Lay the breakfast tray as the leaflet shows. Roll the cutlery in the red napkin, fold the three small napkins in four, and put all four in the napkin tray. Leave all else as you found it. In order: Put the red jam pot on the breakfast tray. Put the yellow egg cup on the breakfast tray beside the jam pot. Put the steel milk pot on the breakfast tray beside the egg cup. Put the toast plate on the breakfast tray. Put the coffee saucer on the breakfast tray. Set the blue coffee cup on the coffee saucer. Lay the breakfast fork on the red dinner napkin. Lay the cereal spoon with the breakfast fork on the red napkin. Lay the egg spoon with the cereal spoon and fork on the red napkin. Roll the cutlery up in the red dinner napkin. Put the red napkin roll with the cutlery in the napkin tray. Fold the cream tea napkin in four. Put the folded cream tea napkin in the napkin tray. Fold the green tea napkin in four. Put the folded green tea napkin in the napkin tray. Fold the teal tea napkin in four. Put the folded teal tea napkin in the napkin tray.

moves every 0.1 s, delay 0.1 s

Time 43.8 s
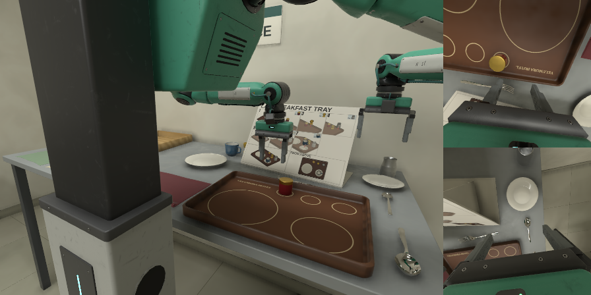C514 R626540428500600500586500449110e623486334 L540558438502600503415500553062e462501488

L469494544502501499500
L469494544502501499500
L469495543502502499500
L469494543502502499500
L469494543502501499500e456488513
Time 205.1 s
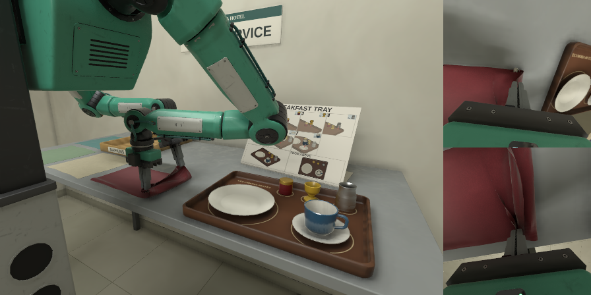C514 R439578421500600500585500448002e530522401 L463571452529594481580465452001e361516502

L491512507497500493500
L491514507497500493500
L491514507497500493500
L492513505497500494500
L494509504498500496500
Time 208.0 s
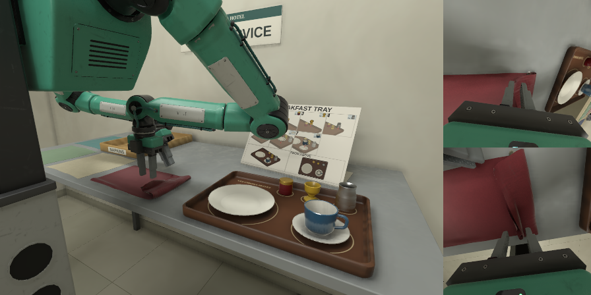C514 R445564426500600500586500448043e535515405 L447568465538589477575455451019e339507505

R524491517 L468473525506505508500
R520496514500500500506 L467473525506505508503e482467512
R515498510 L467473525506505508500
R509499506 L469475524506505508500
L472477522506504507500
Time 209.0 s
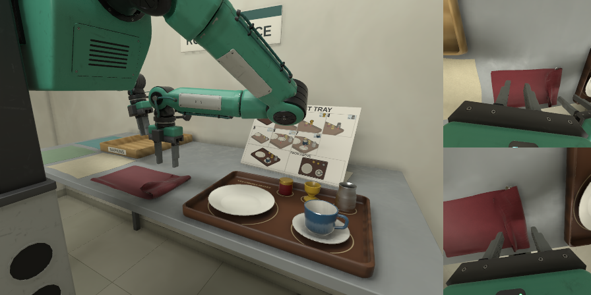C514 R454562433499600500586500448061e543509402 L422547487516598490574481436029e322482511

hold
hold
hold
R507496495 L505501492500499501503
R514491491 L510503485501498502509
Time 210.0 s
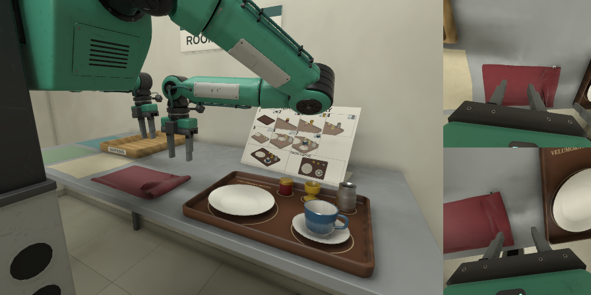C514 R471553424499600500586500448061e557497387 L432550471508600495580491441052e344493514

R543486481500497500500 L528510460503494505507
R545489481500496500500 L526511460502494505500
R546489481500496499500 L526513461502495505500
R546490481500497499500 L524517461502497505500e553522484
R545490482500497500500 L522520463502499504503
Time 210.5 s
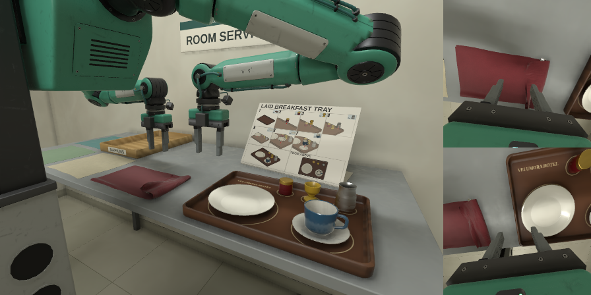C514 R495547414500600500589500454061e568479358 L446557451499600500585501448059e373508508

R546490482500497500500 L519520466502500503500
R546490482500496500500 L516519469502500503500
R544490482500496500500 L513516475502500502500
R543490483500497499500 L511514479501500502500
R541490484500497499500 L508510485501500501500
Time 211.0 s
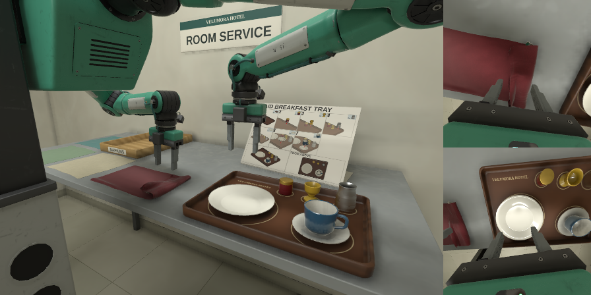C514 R519542404499600500591501459061e565461328 L455567436493600503585508448062e390516497

R538491485500497499500 L505507489
R531493487500497500500 L502504494
R525494490 L500501498500500500500
R518495493500499500500 L499499500
R513496494500499499500
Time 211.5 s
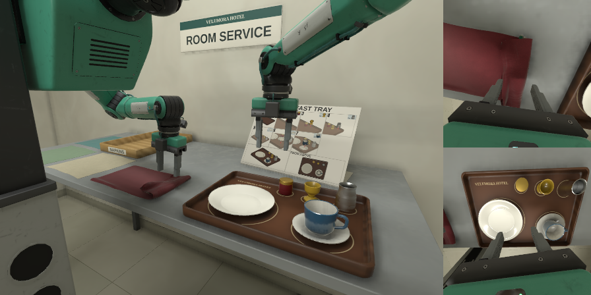C514 R535539398499600500593501463061e559453313 L456569433492600504585509448062e393518495

hold
hold
R499499500
hold
hold
hold
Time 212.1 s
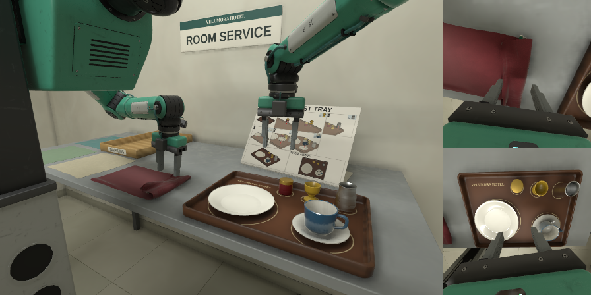C514 R537538398500600500593500464061e559452312 L456569433492600504585509448062e393518495

R498499500 L498499500
R497499500 L497500500
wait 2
L499499500
hold
L498503500500500499503
L497510501499500498500
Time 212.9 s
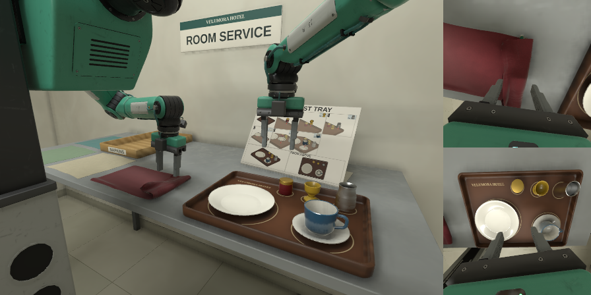C514 R537538398500600500593500464061e559452312 L456570433493600504585508448065e392518495

L496515502499500497500
L496517502498500497500
L496516501
L497514500499499499500
L498511500500499499503
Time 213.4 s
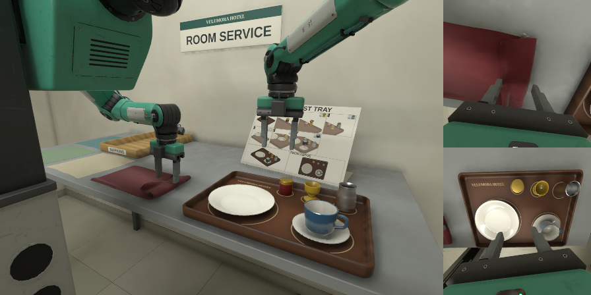C514 R536538398500600500593500464061e559452312 L455577434496600502586504448065e387520495

L499510500
L499508500
hold
hold
hold
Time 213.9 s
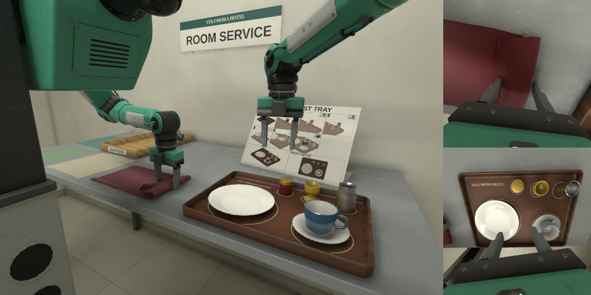C514 R537538398500600500593500464061e559452312 L455582434497600502586504449068e386521494

hold
hold
L499499500500500500497
hold
L499499500500500500497
hold
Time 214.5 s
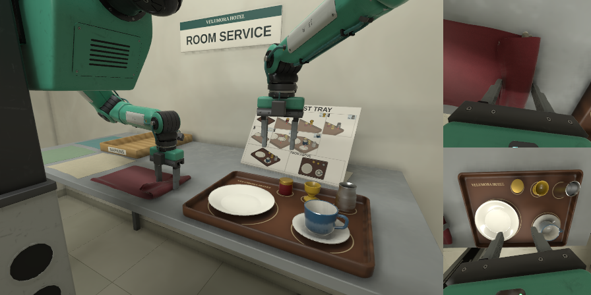C514 R537538398500600500593500464061e559452312 L455581434497600502586504449062e386521494

L499500499500500500497
hold
L499499499500500499497
L499499500
hold
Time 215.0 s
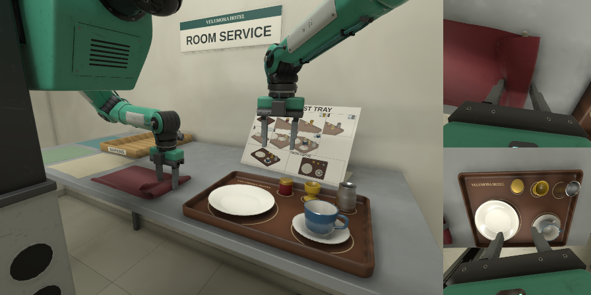C514 R537538398500600500593500464061e559452312 L455581434497600502586503449056e386521494

hold
L498499500500500500497
hold
L499499500500500500497
hold
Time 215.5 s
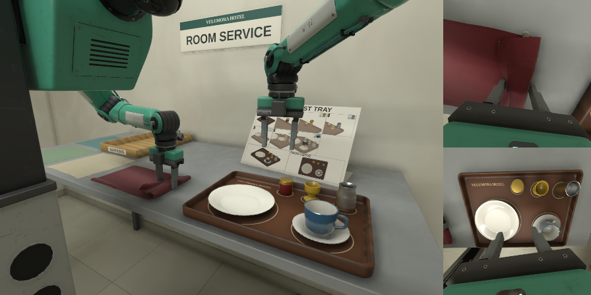C514 R537538398500600500593500464061e559452312 L454581434497600502586503449050e386521494

L499500499500501500497
hold
hold
L499499500500499500497
hold
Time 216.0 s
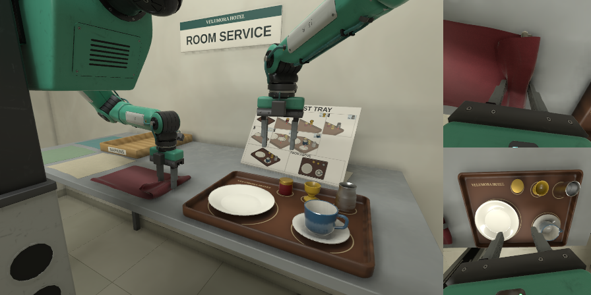C514 R537538398500600500593500464061e559452312 L455581434497600502586503449044e386521494

L499499500500500500497
hold
L499499499500500500497
hold
L499500500500500500497
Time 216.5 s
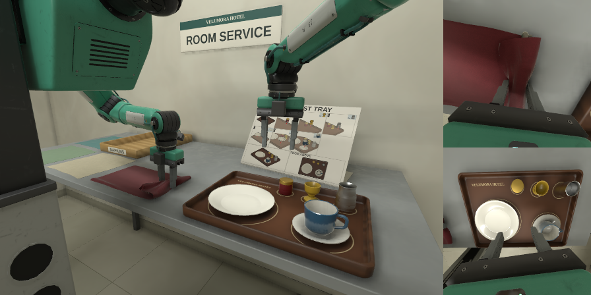C514 R537538398500600500593500464061e559452312 L455581434497600501586504449038e386521494

hold
hold
L498499500500500500497
hold
L499499499500500499497
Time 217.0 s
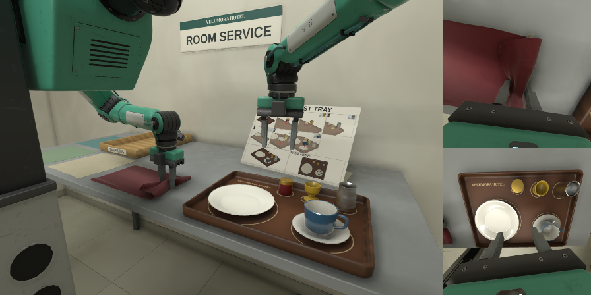C514 R537538398500600500593500464061e559452312 L454581434496600501586504449033e386521494

hold
L499500499500500500497
hold
hold
L498499500501500500497
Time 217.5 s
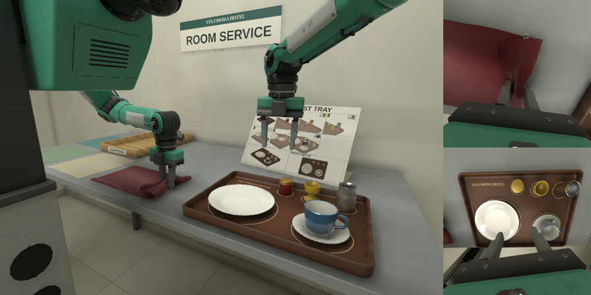C514 R537538398500600500593500464061e559452312 L455582434497600502586504449024e386521494

hold
L499499500500500500497
hold
L499499500500500500497
hold
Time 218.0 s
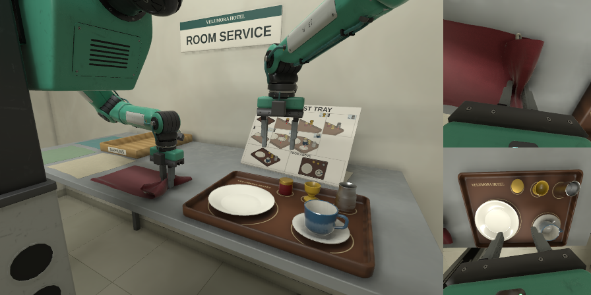C514 R537538398500600500593500464061e559452312 L455581434497600502586504449018e386521494

hold
hold
L499500499500500499497
hold
L498500500500500500497
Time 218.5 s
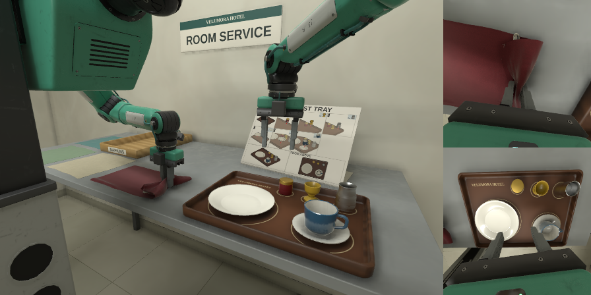C514 R537538398500600500593500464061e559452312 L455582434497600502586503449015e386521494

hold
L499499500500500500497
hold
L499500500500500500497
hold
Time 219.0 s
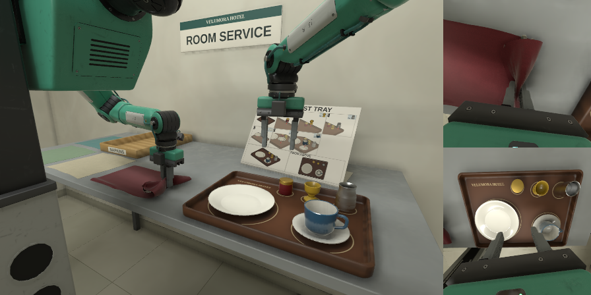C514 R537538398500600500593500464061e559452312 L455581434497600502586504449010e386521494

hold
hold
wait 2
L499499499499500497500
L499499499497500495500
L498499500495500492500
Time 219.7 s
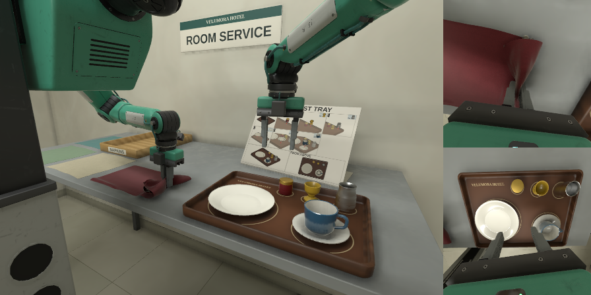C514 R537538398500600500593500464061e559452312 L455581434499600501586501449010e384521494

L498498501494500490500
L498498500493500488500e473497508
L498498500493500486500
L498497500493500486500
L498496500492500486500
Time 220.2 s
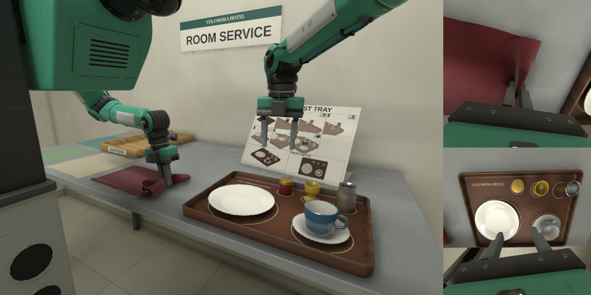C514 R537538398500600500593500464061e559452312 L454581434519598489584478450010e369520498

L499497500492500486500
L499497500492500486500
L498497500492500486500
L498498500492500486500e470495500
L498498500492500486500
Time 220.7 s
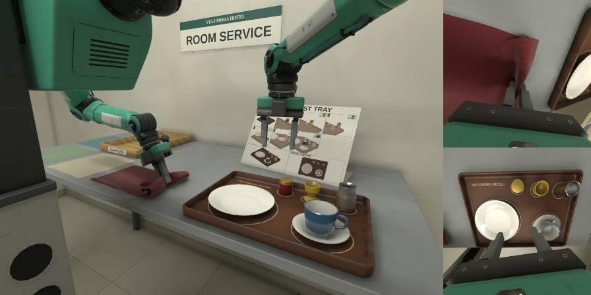C514 R537538398500600500593500464061e559452312 L454579434542587475575451455010e352519498

L498498500492500486500
L498498500492500486500
L498498500492500486500
L498498501492500486497e482494500
L498498501492500486500
